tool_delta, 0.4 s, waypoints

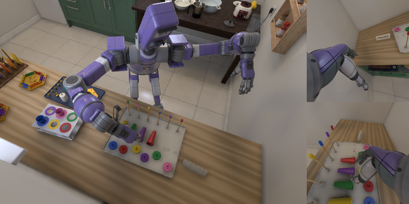R -63 803 347, 10 89 44, 81 18 -56, 51, tips 15 14 124, 24 80 126, 7 80 126, -10 41 66. L 485 644 573, 0 100 0, -15 0 99, 96, tips 15 12 123, 21 -106 124, 4 -106 125, -13 -107 122. Base. Camera 944, 4 83 56, 100 -5 0

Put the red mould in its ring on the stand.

R529580524497519473501t500500500r500500499 L501500500 B500500500
